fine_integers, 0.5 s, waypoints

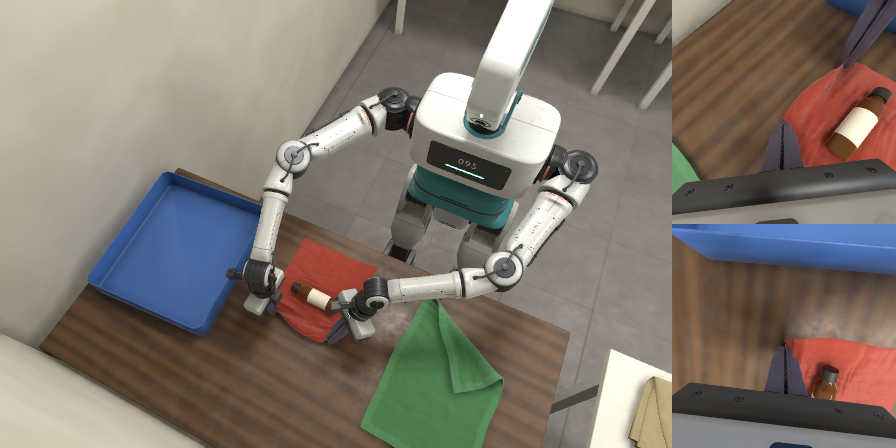R 599 -352 28, 0 1 -100, -100 1 0, 2. L 599 -157 32, 36 -31 -88, -65 -76 0, 2. Base. Camera 917 47 1371, -42 -23 -87, -45 89 -2
59923,-35157,2786,-22034,22278,51,200,59939,-15728,3200,27082,-10069,6811,199,0,0,0

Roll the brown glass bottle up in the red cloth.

54049,-35177,7865,-21510,21873,-1137,181,53934,-15552,8090,27101,-10132,7222,209,-25,-1,3
